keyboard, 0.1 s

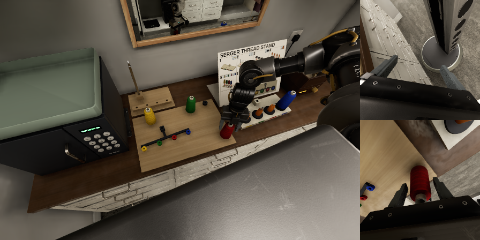R 236 637 365, -3 98 -17, 99 0 -16, 66. L -214 710 -78, 65 75 17, -39 51 -77, 110. Base. Head -22 57. Camera 1619, 0 84 54, 100 0 0

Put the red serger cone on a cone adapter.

R> f1 x40
